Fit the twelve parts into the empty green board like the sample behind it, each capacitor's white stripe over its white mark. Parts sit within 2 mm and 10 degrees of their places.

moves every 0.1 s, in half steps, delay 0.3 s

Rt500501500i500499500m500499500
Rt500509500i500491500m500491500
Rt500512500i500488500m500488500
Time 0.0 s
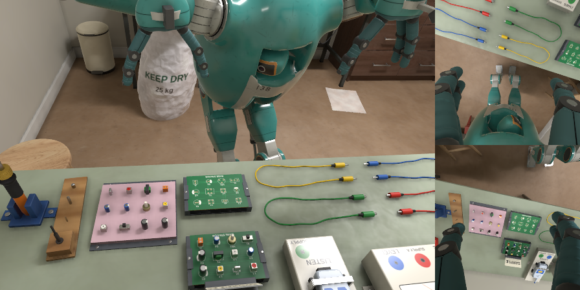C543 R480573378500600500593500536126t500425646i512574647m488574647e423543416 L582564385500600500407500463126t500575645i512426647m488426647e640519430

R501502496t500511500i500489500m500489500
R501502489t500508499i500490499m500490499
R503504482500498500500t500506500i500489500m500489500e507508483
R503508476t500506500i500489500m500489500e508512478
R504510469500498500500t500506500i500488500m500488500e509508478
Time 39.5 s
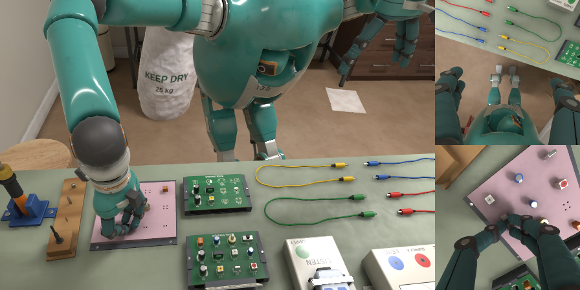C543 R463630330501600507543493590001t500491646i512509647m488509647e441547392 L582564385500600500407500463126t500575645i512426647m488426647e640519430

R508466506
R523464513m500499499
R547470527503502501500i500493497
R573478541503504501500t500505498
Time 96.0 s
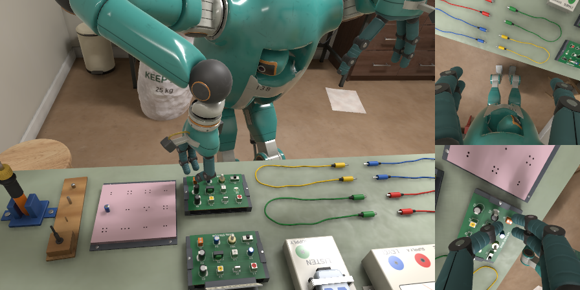C543 R493622358491599506442490581012t500485646i512514647m488514646e442542394 L582564384499600500407500463126t500575645i512426647m488426647e640519430

R403502461497512499500
R403506461497512499500
R413512466497512499500
R427518472499510498500
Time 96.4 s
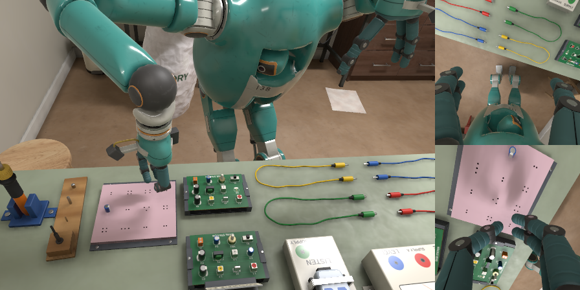C543 R472622350494600506450492586012t500485646i512514647m488514646e431547402 L582564384500600500407500463126t500575645i512426647m488426647e640519430

R449520479500506500500
R470522487498504501500
R485522494
R495520497
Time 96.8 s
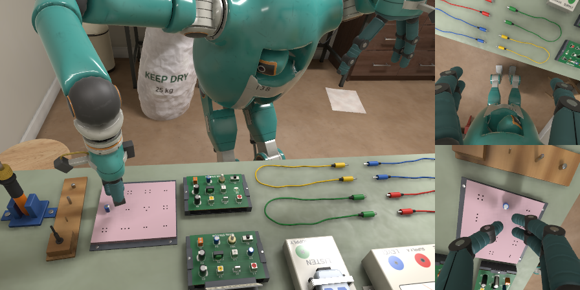C543 R455625344496600506457493590012t500485646i512514647m488514646e427551406 L582564385500600500407500463126t500575645i512426647m488426647e640519430

R500516500
R502512499
R502508499
R500506500
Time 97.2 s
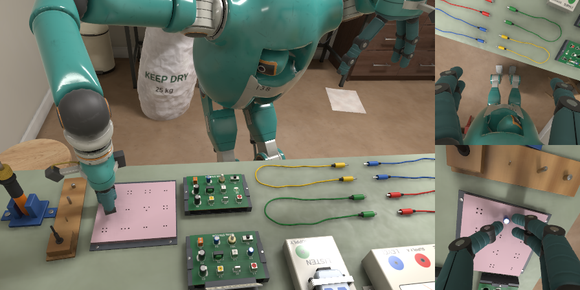C543 R452629342496600505458494591012t500485646i512514647m488514646e427551405 L582564385500600500407500463126t500575645i512426647m488426647e640519430

hold
hold
hold
R500502500t500505500i500495500m500496500
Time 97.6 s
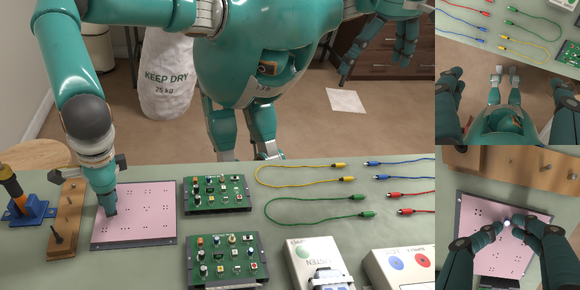C543 R452631342496600505458494591012t500485646i512514647m488514646e428551405 L582564384500600500407500463126t500575645i512426647m488426647e640519430

hold
Rt500505500i500495500m500496500
Rt500501500m500496500
Ri500500499m500496500
Rm500496500
Rt500502499i500498499m500501500
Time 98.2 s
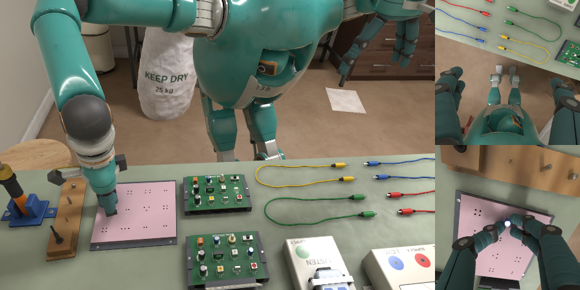C543 R452631342496600505458494591005t500489646i512511647m488510646e428551405 L582564385500600500407500463126t500575645i512426647m488426647e640519430

Rt500505498i500495499m500499499
Rt500507497i500493498m500498498
Rt500506498
R501496502
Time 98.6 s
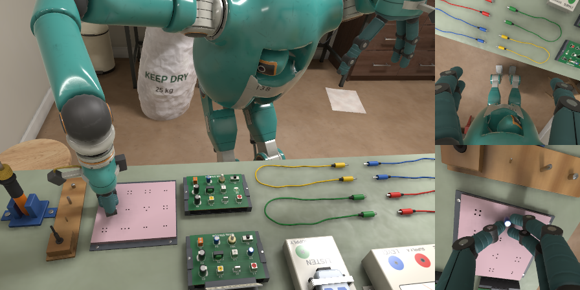C543 R452631342496600505458494591004t500488646i512512647m488507646e428551405 L582564385500600500407500463126t500575645i512426647m488426647e640519430

R501490502m500499500
R500480500t500504498
R502470499
R511466501500494500500
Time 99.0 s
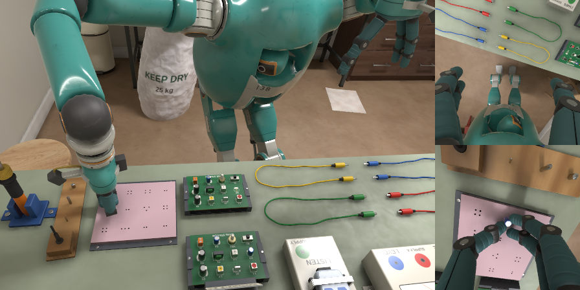C543 R452631342496600505458494591000t500491645i512511647m488505645e428551405 L582564384500600500407500463126t500575645i512426647m488426647e640519430

R525464506500486500500
R546468512500472500500
R569478517500456500500
R589486521498446501500
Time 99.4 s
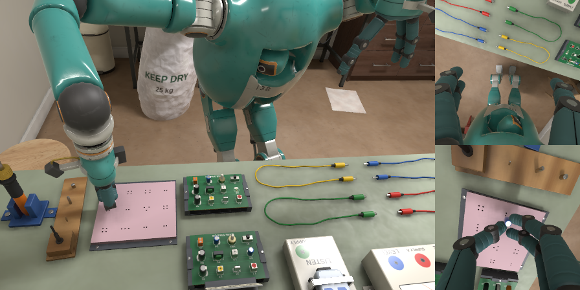C543 R453626343496600505457494590000t500491645i512511647m488505645e427551406 L582564385500600500407500463126t500575645i512426647m488426647e640519430

R599494524498440501500
R604500527500438500500
R606502526501436502500
R603502525499438503500
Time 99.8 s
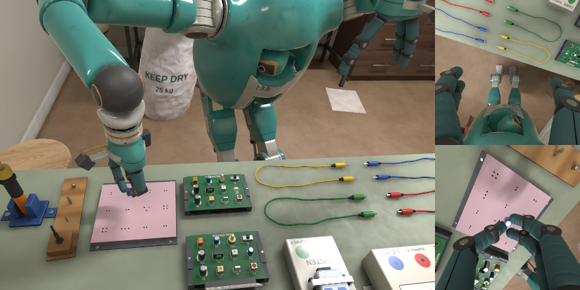C543 R467620346495600502432495573000t500491645i512511647m488505645e428549404 L582564385500600500407500463126t500575645i512426647m488426647e640519430

R604500527499438503500e556472460
R602502527501438502500e561472461
R602508527501436502500
R594510521501444502500
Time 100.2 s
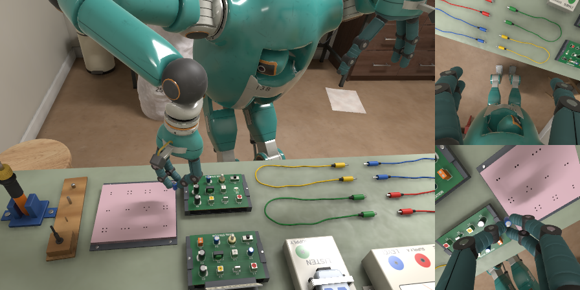C543 R489620351493600498406494534000t500491645i512511647m488505645e438542397 L582564384500600500407500463126t500575645i512426647m488426647e640519430

R580514520501452504500
R558514515501466502500
R532514508500480500500
R514514504
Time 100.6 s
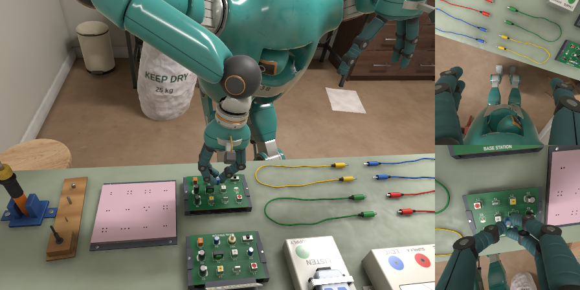C543 R511621356492599494401491490000t500491645i512511647m488505645e453536388 L582564385500600500407500463126t500575645i512426647m488426647e640519430

R504514501500498500500
R499512498
R497508499
R498506501
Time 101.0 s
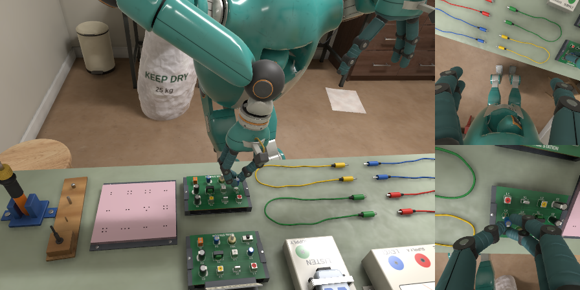C543 R519624358491599493404490472000t500491645i512511647m488505645e461534385 L582564385500600500407500463126t500575645i512426647m488426647e640519430

R500504500
R500502500
hold
hold
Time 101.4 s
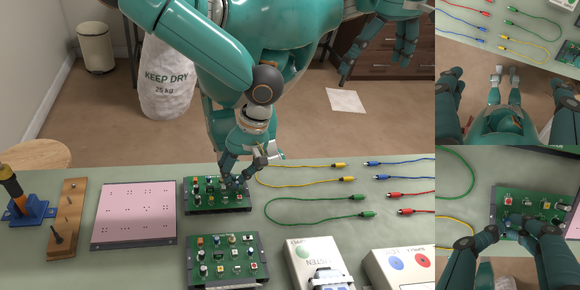C543 R519626358491599493405490472000t500491645i512511647m488505645e462535384 L582564384500600500407500463126t500575645i512426647m488426647e640519430

R502500499500504500500
R502502499500510500500
R502504499500510500500
hold
